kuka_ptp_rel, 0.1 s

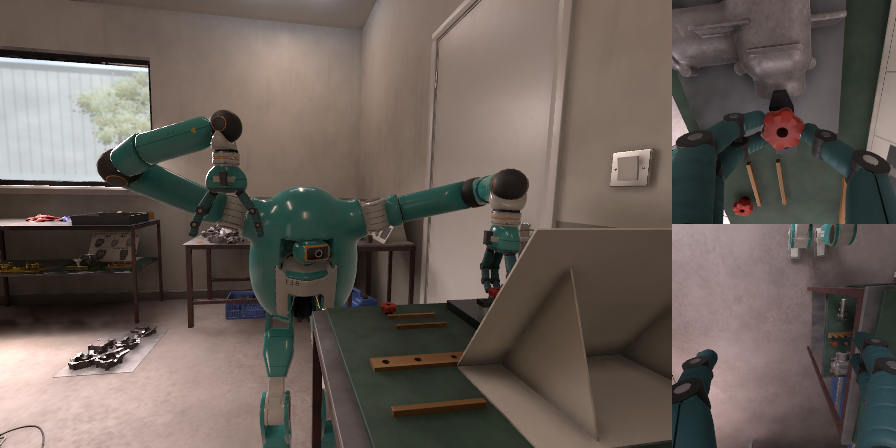R joints 129 81 -63 121 124 -105 -15, 369 -200 1083, 0 0 -100, 0 100 0, 126, tips 0 -75 146, 12 74 147, -12 74 147. L joints 112 95 -80 95 -74 91 17, 497 409 963, 0 -2 -100, 99 -15 0, 32, tips 0 25 145, 12 -25 146, -12 -23 146. Torso joints 396. Base. Camera 1124 -63 1178, -98 15 -10, 15 99 2

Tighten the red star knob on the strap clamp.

R: PTP_REL {A1 -0.02, A2 0.14, A3 0.03, A4 0.08, A5 0.03, A6 0.02, A7 -0.05}
L: PTP_REL {A1 0.86, A2 0.09, A3 0.68, A4 0.88, A5 -0.06, A6 1.14, A7 0.14}
L: GRIP(36.1)
L: SET_thumb({thumb_x 0.0, thumb_y 2.1, thumb_z 0.3})
L: SET_index({index_x 0.0, index_y -1.2, index_z 0.2})
L: SET_middle({middle_x 0.0, middle_y -1.9, middle_z 0.3})
